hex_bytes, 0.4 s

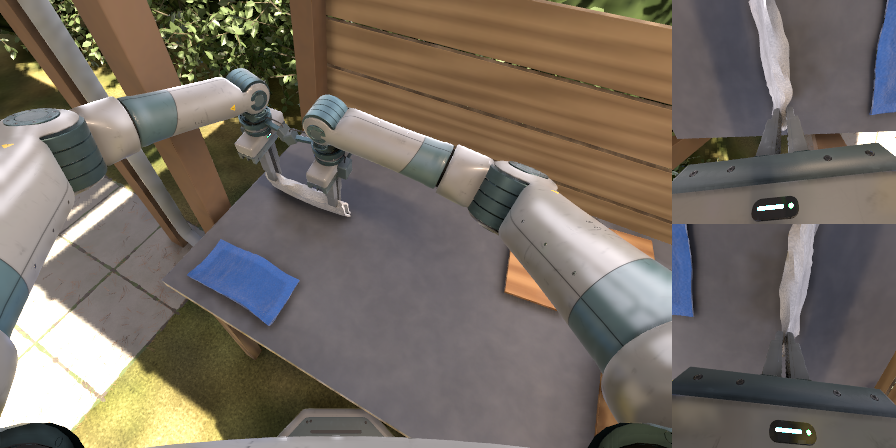R -3 643 533, 5 99 10, 46 -11 88, 6. L -163 642 621, 5 99 10, -46 11 -88, 10. Base. Head 0 54. Camera 754, 0 82 58, 100 0 0

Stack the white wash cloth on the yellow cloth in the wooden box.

5E294257185A8126BFF10A3C77E54E7B17E76BEF46800800800800800
